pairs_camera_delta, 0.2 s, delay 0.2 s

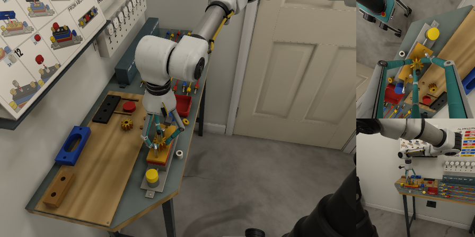R -49 67 749, -1 69 73, -98 -16 14, 26, tips 0 -15 199, 18 11 199, -19 10 199. Base. Camera 663, -3 -69 -72

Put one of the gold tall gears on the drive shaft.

position x=+0 y=+0 z=-1 grip=+4 thumb thumb_x=+0 thumb_y=-3 thumb_z=+0 index index_x=+2 index_y=+2 index_z=+0 middle middle_x=-2 middle_y=+2 middle_z=+0 | base forward=+0 left=+0 turn_left=+0.0
